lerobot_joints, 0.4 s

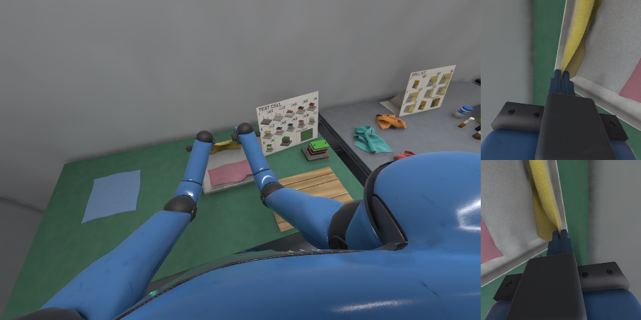R joints -2 29 75 -1 -68 -88, 731 -201 913, 57 0 -82, 82 -1 57, 3. L joints -24 39 57 -14 -64 -64, 735 -18 913, 57 -1 -82, -82 1 -57, 3. Torso joints 697. Base. Head -17 54. Camera 100 -22 1613, 55 -17 -81, -30 -95 0
{"right_j1.pos": -1.7, "right_j2.pos": 28.5, "right_j3.pos": 74.5, "right_j4.pos": -1.3, "right_j5.pos": -68.1, "right_j6.pos": -87.5, "right_grip.pos": 3, "left_j1.pos": -23.7, "left_j2.pos": 38.7, "left_j3.pos": 57.1, "left_j4.pos": -14.4, "left_j5.pos": -63.7, "left_j6.pos": -64.2, "left_grip.pos": 3, "t1.pos": 697.0, "forward.pos": 0.0, "left.pos": 0.0, "turn_left.pos": 0.0, "pan.pos": -17.3, "tilt.pos": 54.5}

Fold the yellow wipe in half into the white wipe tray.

{"right_j1.pos": -1.8, "right_j2.pos": 24.1, "right_j3.pos": 78.4, "right_j4.pos": -1.4, "right_j5.pos": -67.6, "right_j6.pos": -87.4, "right_grip.pos": 5, "left_j1.pos": -24.6, "left_j2.pos": 34.2, "left_j3.pos": 61.8, "left_j4.pos": -14.9, "left_j5.pos": -64.1, "left_j6.pos": -63.3, "left_grip.pos": 5, "t1.pos": 697.0, "forward.pos": 0.0, "left.pos": 0.0, "turn_left.pos": 0.0, "pan.pos": -17.3, "tilt.pos": 54.5}
